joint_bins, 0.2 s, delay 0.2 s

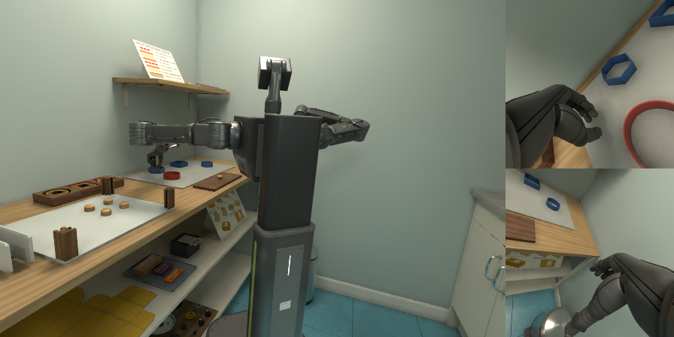R joints 141 84 -119 137 79 -79 54, 406 -287 226, 0 0 -100, 100 0 0, 81, tips 13 -10 103, 18 89 104, 3 90 105, -11 90 102, -24 88 86. L joints 84 63 -92 94 49 -72 79, 586 393 71, 2 2 -100, -79 -61 -3, 15, tips 13 -26 104, 20 -53 105, 6 -53 105, -8 -34 55, -17 -33 50. Torso joints 724. Base. Camera -896 494 406, 89 -40 -22, -40 -92 6

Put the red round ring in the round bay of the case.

128 128 128 128 128 128 128 255 128 128 128 128 128 128 128 128 128 128 128 128 128 128 128 127 124 129 125 127 127 129 47 128 128 128 128 128 128 128 128 128 128 128 128 128 128 128 128 128 128 128
